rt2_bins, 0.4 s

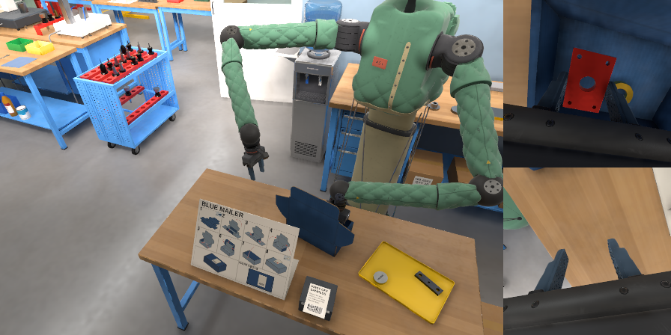R 721 -314 228, 0 16 -99, 100 0 0, 58. L 681 55 66, 14 0 -99, 0 -100 0, 54. Base. Camera 1587 368 1212, -58 -48 -65, -61 79 -4

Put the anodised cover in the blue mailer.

0 128 128 128 128 128 128 120 128 128 98 128 128 127 154 128 128 128
